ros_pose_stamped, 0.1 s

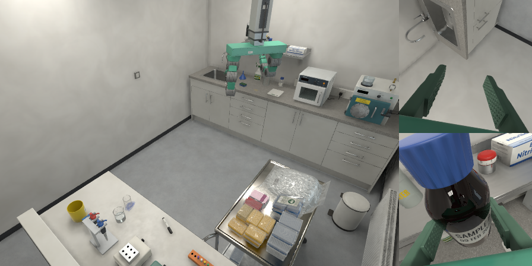R 609 -479 633, 40 -81 -43, -90 -44 0, 69. L 407 168 413, 85 7 -53, -37 80 -48, 64. Base. Camera -2282 1088 1437, 80 -17 -57, -21 -98 -1
right_pose: {position: {x: 0.6088, y: -0.4795, z: 0.6332}, orientation: {x: 0.718, y: -0.446, z: 0.452, w: 0.284}}
right_gripper: {position: 0.0686}
left_pose: {position: {x: 0.4066, y: 0.1685, z: 0.4132}, orientation: {x: -0.294, y: 0.824, z: -0.127, w: 0.468}}
left_gripper: {position: 0.0643}
base: {forward: 0.0000, left: 0.0000, turn_left: 0.000}

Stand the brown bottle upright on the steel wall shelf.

right_pose: {position: {x: 0.6431, y: -0.5194, z: 0.6330}, orientation: {x: 0.741, y: -0.400, z: 0.473, w: 0.258}}
right_gripper: {position: 0.0590}
left_pose: {position: {x: 0.4070, y: 0.1683, z: 0.4134}, orientation: {x: -0.294, y: 0.823, z: -0.127, w: 0.468}}
